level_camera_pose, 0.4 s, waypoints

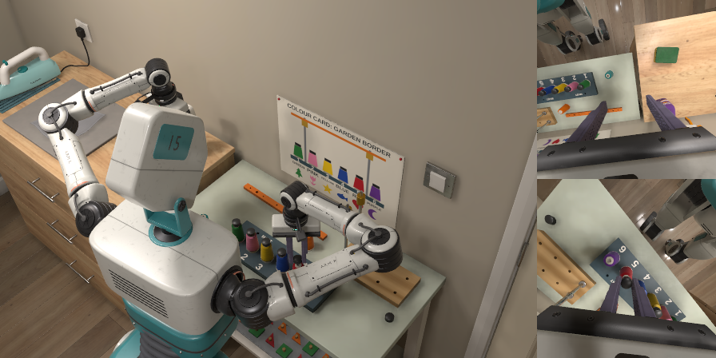R 2 1426 1109, 0 100 0, -100 0 2, 25. L -339 1226 1417, 6 100 7, -74 0 67, 90. Base. Camera 1554, -4 70 71, 100 6 0
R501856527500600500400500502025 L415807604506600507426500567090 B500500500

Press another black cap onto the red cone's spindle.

R501858527500600500400500502000
